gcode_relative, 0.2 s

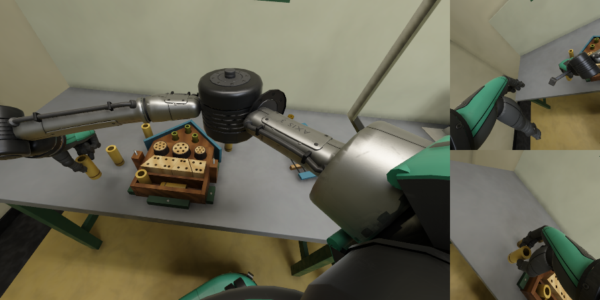R 530 133 123, 1 -1 -100, 97 -24 1, 24, tips 15 28 124, 24 67 125, 7 66 125, -10 42 59, -21 40 53. L 410 332 396, 0 0 -100, -99 16 0, 96, tips 15 12 123, 21 -106 124, 4 -106 125, -13 -107 122, -28 -104 102. Base. Head -28 43. Camera 114 -37 504, 58 -34 -74, -46 -88 5

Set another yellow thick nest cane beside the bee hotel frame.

T1 G91 G1 X0.5 Y0.1 Z-27.7 A0.0 B0.0 C0.0 S8.6
T1 M100 (thumb) 0.8 3.1 -0.8
T1 M100 (index) 0.2 -1.6 -0.2
T1 M100 (middle) 0.0 -1.8 0.0
